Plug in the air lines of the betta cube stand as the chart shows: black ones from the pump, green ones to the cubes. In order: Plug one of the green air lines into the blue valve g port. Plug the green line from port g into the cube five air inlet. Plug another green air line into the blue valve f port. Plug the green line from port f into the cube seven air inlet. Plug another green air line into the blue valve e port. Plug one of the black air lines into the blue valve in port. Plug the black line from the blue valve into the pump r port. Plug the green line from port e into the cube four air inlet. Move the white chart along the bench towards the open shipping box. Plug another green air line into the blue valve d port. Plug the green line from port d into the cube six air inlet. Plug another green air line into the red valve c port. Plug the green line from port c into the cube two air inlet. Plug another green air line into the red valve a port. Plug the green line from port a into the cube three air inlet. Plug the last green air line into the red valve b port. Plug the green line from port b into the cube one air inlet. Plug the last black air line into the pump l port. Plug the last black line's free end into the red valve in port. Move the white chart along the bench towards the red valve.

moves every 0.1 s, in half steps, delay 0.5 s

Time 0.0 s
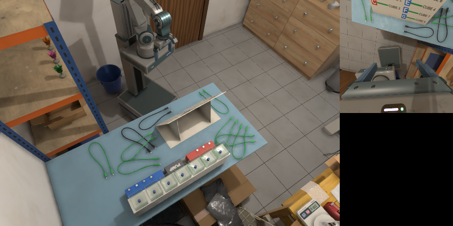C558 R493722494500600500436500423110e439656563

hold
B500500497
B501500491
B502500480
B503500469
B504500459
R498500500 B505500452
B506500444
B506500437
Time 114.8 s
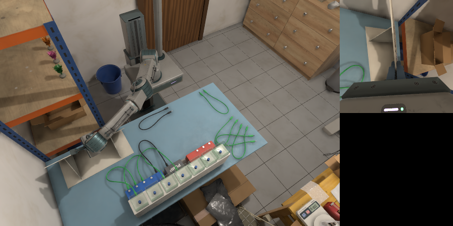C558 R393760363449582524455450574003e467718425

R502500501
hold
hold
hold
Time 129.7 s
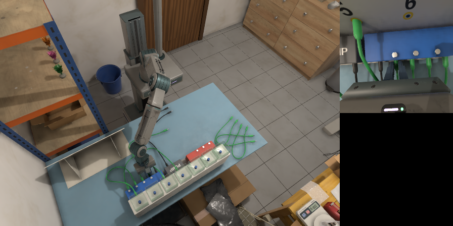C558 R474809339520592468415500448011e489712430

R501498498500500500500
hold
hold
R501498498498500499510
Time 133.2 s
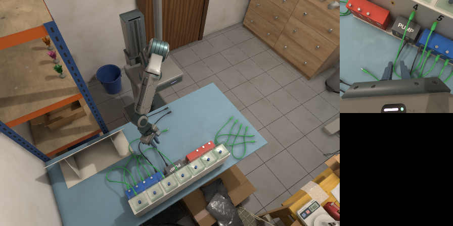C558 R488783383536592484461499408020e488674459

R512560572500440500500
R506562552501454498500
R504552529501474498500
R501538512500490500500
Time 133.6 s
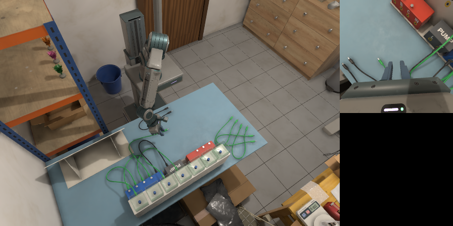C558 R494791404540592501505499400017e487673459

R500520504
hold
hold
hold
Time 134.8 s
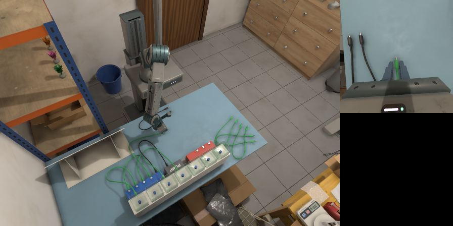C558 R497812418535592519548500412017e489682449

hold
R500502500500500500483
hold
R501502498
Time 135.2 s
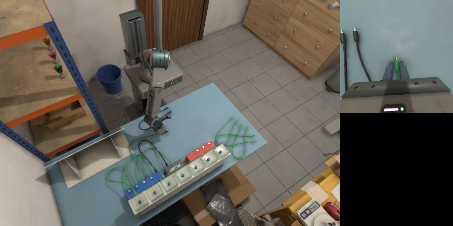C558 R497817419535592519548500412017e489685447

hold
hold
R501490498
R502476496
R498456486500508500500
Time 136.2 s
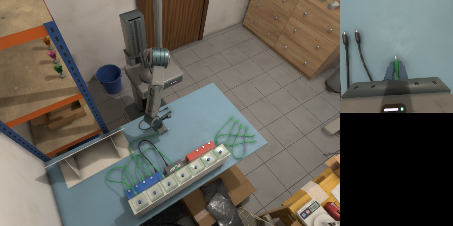C558 R497812417535592518546500411011e489682449

R474432406500554500500
R471442399500556500500
R467460393500558500500
R463474387500562500500
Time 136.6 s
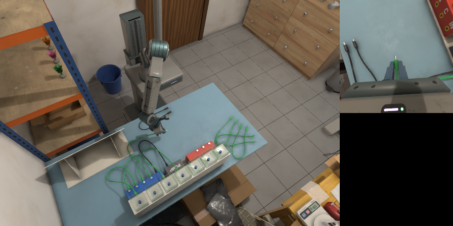C558 R493796404538592508520500402011e488676455

R460482385498564499500e508538464
R458486384498564499500e513544460
R459492387498560499500
R460502390500556500500
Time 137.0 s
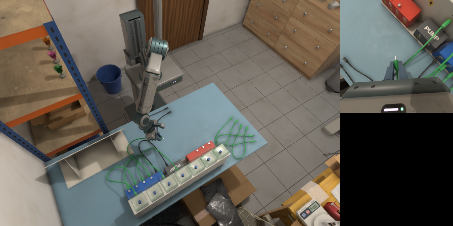C558 R487784382538592492479501402011e487677454

R460518399500550500500
R462534408497542501500
R475542419497530501500
R488540428497520501500
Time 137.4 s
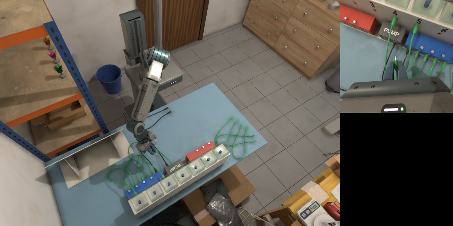C558 R479780358531592476438501421011e488686445

R505532438498512499500
R517522451
R519514465
R515508478
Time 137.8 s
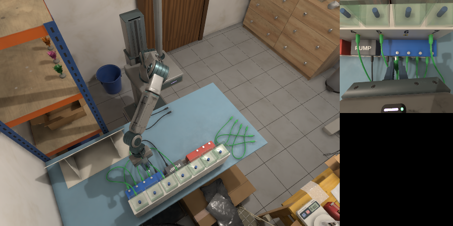C558 R471786339522592468418501443011e487701434

R507504490
hold
hold
R497500501
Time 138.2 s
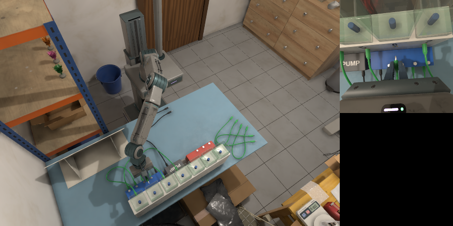C558 R474791328521592467415500448011e485712428

hold
hold
R501498494
R503498488
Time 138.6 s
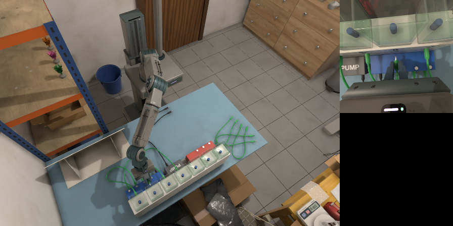C558 R475791326521592466415500448011e485714428

R507500486
R510500485
R510500483
R510500483
R510500485
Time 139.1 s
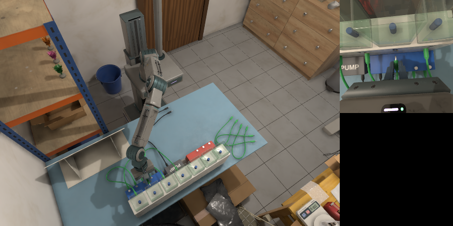C558 R475791326521592466415500448011e485714428

R511500481
R512500484
R512500484
R509500486
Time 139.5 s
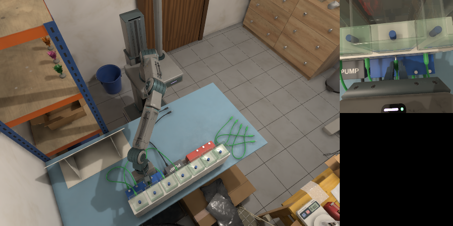C558 R476791322521592467415500448011e483719426

R504500495
R501500498
R499500502e512496503
Re510500503
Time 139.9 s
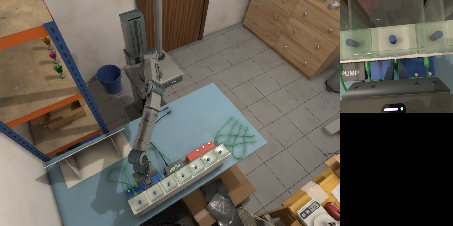C558 R477791321521592468415501448011e482722425

hold
R499500502
hold
R499500502500500500510
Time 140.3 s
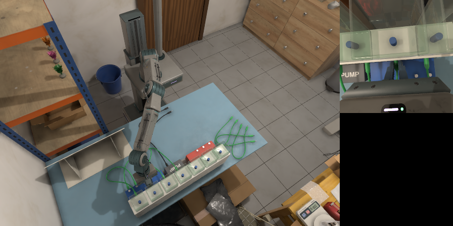C558 R478791320521592467415500448011e483721425

R499500502500500500509
hold
hold
hold
hold
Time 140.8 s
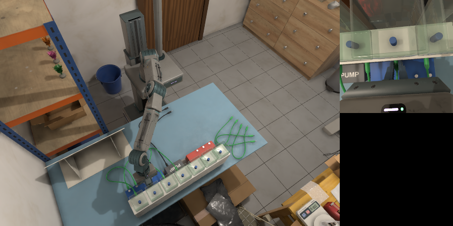C558 R477791320521592466415500448011e484721425

R502500501
hold
hold
hold
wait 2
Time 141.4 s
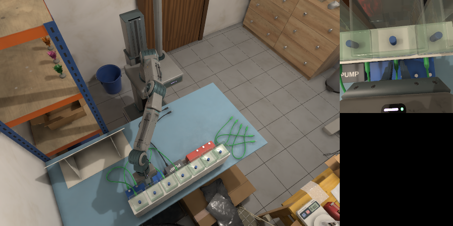C558 R477791321521592466415500448020e484721425

hold
R496498498
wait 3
R498494504
R497484507
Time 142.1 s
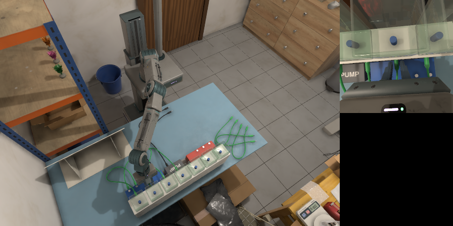C558 R477791321521592466415500448020e484721425

R494470522500498500500
R493460541500496500500
R490454566500494500500
R492452590502492501500
R498456601501488503500
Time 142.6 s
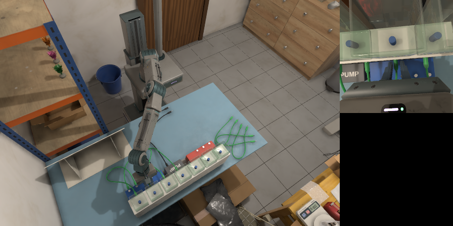C558 R477790321521592466415500448020e484720426

R510460603502484501500
R534472596502480501500
R558482588502474501500e527440560
R582494579502470501500e531454555
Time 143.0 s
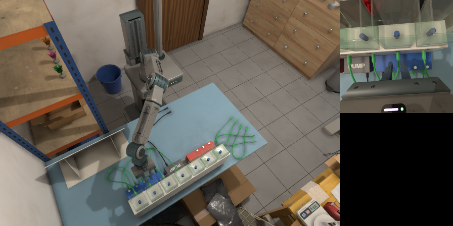C558 R475782331522592466416500445020e488702434

R593498574500468500500e529462550
R598500574500466500500
R598498574502466501500
R598500574502468501500
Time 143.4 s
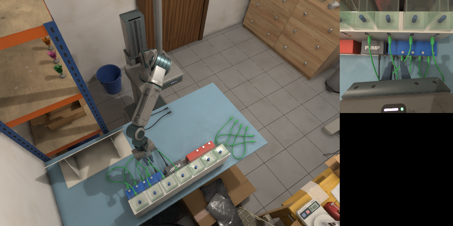C558 R478775350525592469422500437020e491688445

R599500572502468501500
R598500574500466500500e522480542
R598500574501466498500e523484540
R599500575501466498500
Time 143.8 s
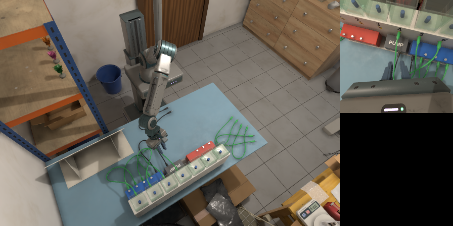C558 R499774368532592476441499419020e498677458

R598500574502466501500
R596498573502468501500
R598500574500468500500
R598500574500466500500e525496530
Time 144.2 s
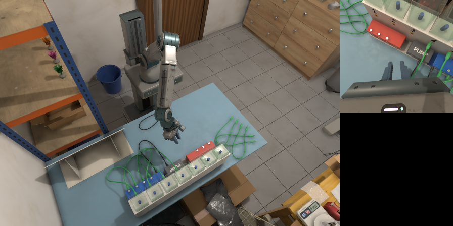C558 R520774384536592484462499407020e502672468

R597500576500466500500e529500527
R598500574501468498500e528502525
R596500573501468498500
R596506573500466500500
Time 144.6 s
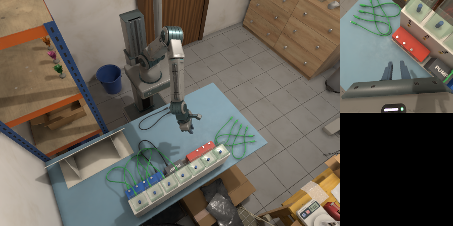C558 R541774399539592494486500401020e506670474

R596514568500464500500
R597530562500460500500
R597546556501458498500e559544488
R597560551501456498500e566558483
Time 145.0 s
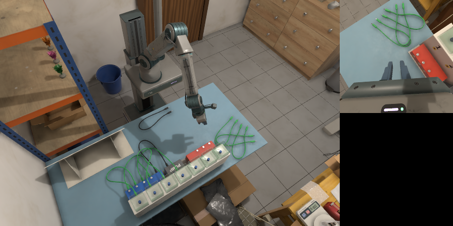C558 R561774415540592504510500400020e512670480

R596566549501454498500e568568479
R592570544501454498500
R588570543501456498500
R572570535501464498500
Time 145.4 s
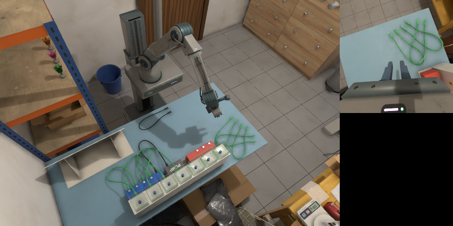C558 R582779429536592514537500407020e522677480

R553566528501474498500
R529554514
R510536503498496499500
R501516498
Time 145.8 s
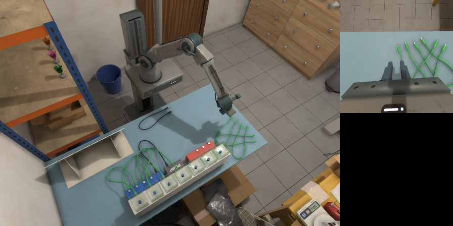C558 R602793438530592527566500424020e536692475

hold
hold
R499500502
R499502502
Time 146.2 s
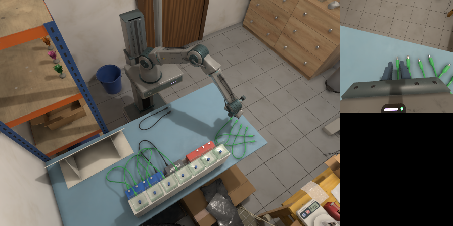C558 R612806443526591532577500436020e542703473

R500514500
R501530498502502501500
R499540497503504499500e511524496
R498538499e511522496
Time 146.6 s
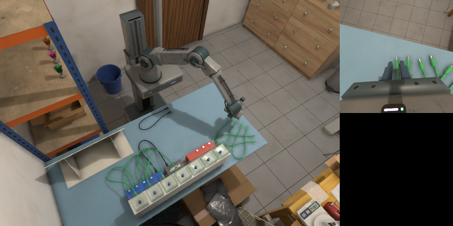C558 R612807443526591531577500436020e542703473

R498530499e505516498
R501520498e503512495
hold
R500502500
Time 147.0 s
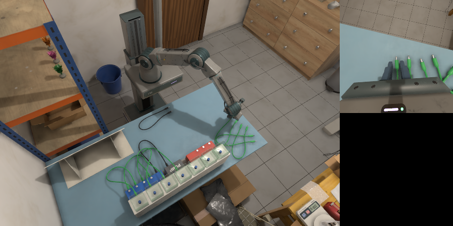C558 R612812443526591532576500435020e543707472

hold
R499502502500500500497
hold
hold
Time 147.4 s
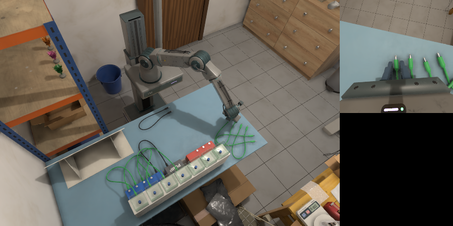C558 R612817443527591531576500435020e544709471

R502502501500500500483
hold
hold
hold
hold
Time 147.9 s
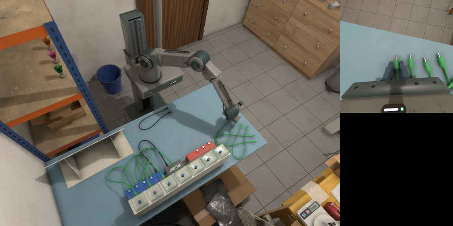C558 R611817443527591532576500435017e544709471

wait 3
R500490500
R498476499
R490452497500502500500
R480432495500506500500
R466412488500510500500
R451404485500514500500
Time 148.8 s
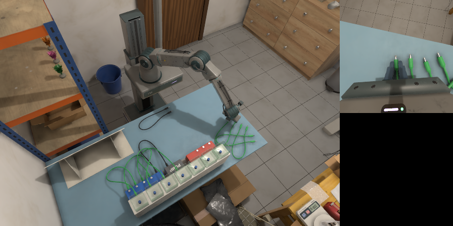C558 R611817443527591531576500435011e544709471

R443400484500514500500e449420527
R442400483499516502500
R442400483501516503500
R439402484502520501500
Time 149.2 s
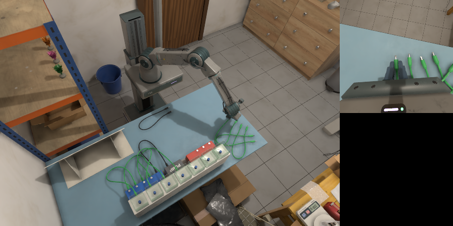C558 R609806442528591531574500433011e539698473

R432414480500528500500
R425428480500538500500
R417442480500550500500
R410452479502560501500
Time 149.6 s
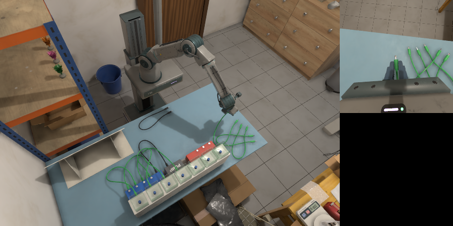C558 R597785439531591527566500425011e527682478

R406458479501566503500e434450555
R404460478499568502500
R404462478499568502500
R400460476500568500500
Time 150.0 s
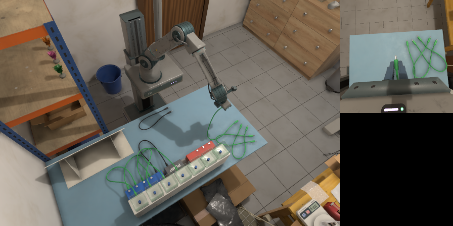C558 R582767435537591519546500411011e513668486

R400460476502566501500
R400462478501566503500
R403464480501564503500
R411466482499560502500
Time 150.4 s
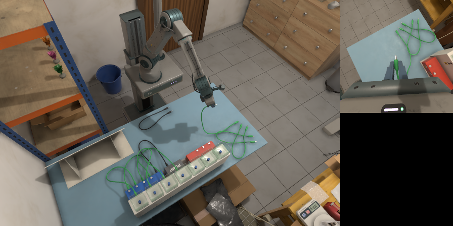C558 R562759431542591500499500400011e497659496

R432474485499546502500
R457482488500530500500
R480492495502514501500
hold
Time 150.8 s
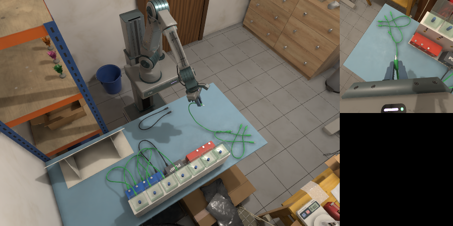C558 R541751426536591481452500412011e481654505

R500500500499500502500
hold
hold
hold
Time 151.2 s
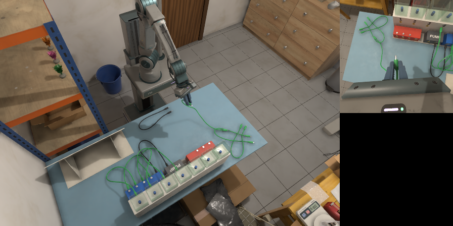C558 R529746423530591471429501430011e472653508

hold
hold
hold
hold
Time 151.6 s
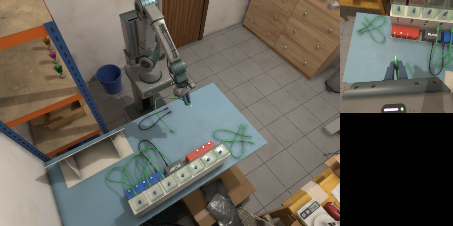C558 R528746423529591471429500430011e472653508

hold
hold
hold
hold
